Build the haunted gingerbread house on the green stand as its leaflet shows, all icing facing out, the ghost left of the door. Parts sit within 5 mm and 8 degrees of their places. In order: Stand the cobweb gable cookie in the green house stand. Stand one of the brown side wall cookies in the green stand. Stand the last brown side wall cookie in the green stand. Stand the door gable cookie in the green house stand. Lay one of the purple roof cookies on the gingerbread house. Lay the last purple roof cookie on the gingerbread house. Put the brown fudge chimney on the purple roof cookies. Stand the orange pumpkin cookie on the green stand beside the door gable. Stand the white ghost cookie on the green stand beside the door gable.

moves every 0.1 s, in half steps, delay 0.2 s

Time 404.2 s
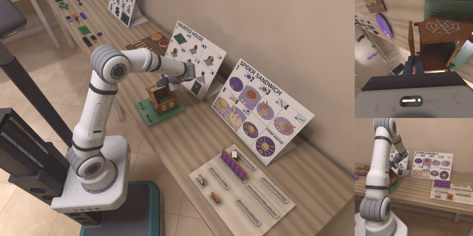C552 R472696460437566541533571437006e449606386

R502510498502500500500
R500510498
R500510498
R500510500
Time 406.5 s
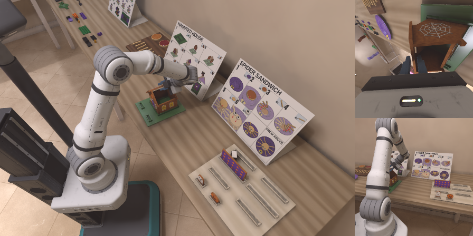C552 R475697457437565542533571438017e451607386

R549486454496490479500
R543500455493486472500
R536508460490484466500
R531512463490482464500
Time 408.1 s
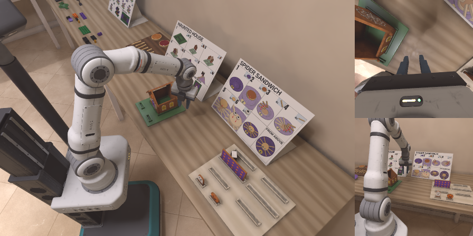C552 R505702424498600503593503465028e441599375

R535516451476472486500
R535514451473472489500
R533514453471474491500
R533514453469474490500
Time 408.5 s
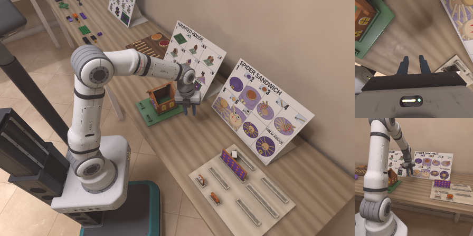C552 R513706414511599491598488485028e441599374

R530512455467476490500
R530510457467478492500
R528510458467478492500
R528510458465480492500
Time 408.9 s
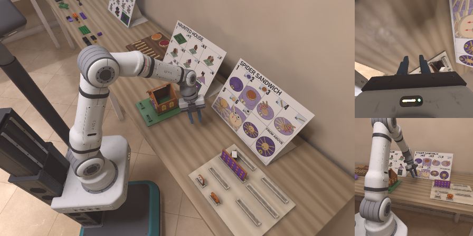C552 R519708404520594472598481507028e444601377

R527508460465480492500
R529508462465482492500
R527508462465484492500
R525506462463484493500
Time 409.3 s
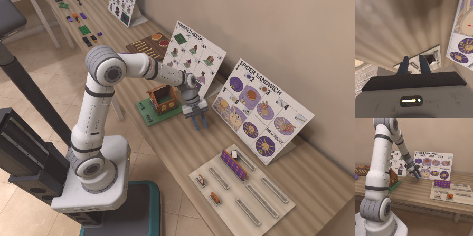C552 R525710396531583454594480526028e448603380

R525504462463484493500
R525504464463486493500
R525504464463486493500
R526506466463486493500
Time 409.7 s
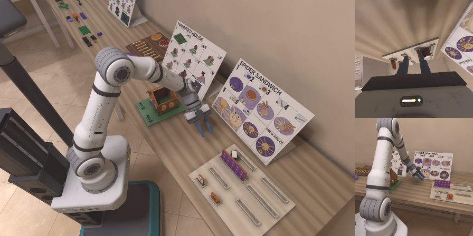C552 R531712387541565436589485543028e454608385

R524504466465488494500
R524504466467490494500
R524506466470492495500
R525510464476494496500
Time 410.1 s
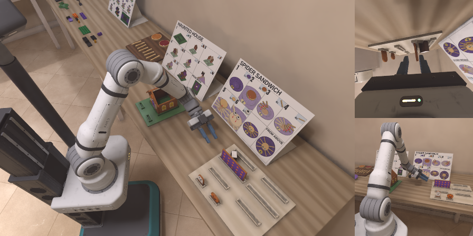C552 R536713381549548427585493552028e459613388

R522510467482496497500
R517508475
R509504483496500499500
hold
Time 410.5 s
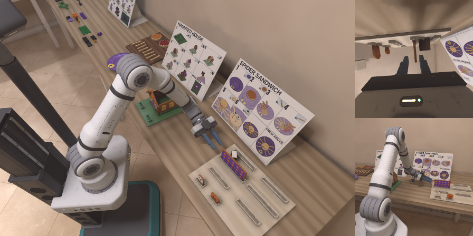C552 R541715374553535422583499556028e465618390

R500500500
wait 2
R504502499
R509504497
R512508492
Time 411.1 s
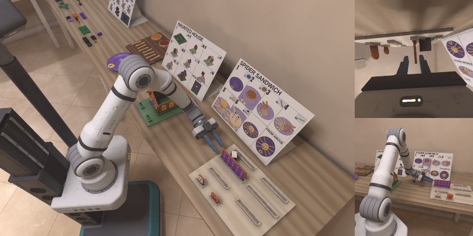C552 R542715373553534422583500556028e466619389

R515508486
R515508482
R513508484
R508506489
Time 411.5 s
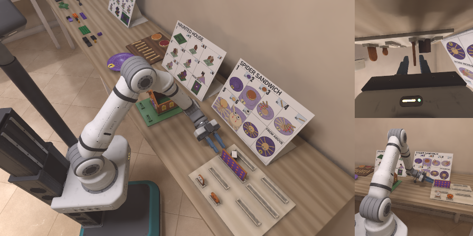C552 R544716371553534422583500556028e468620389

R505504493
hold
hold
R500498500500500502472
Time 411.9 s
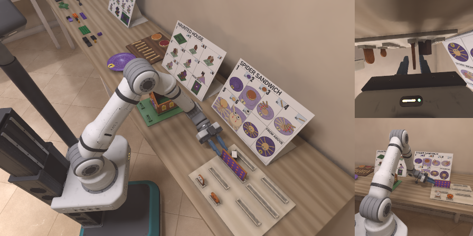C552 R546718368553534422583500556028e470621388

hold
hold
hold
hold
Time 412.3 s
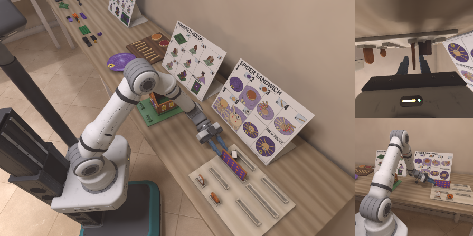C552 R546718368552534422583500556026e470621387

hold
hold
hold
hold
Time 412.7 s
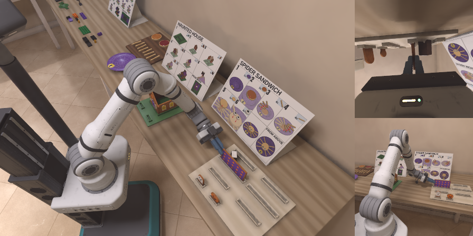C552 R546718368552534422583500556006e470621387

R500496500
R500490500
R500482500
R498474500
R498468500
R500466500
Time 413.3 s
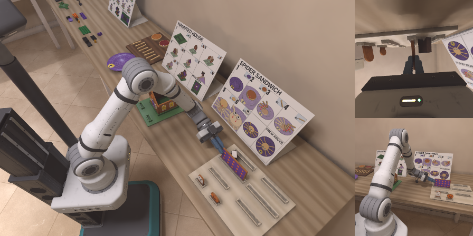C552 R546715368552534422583500556006e469620387

R500474500
R500484500
R500492500
hold
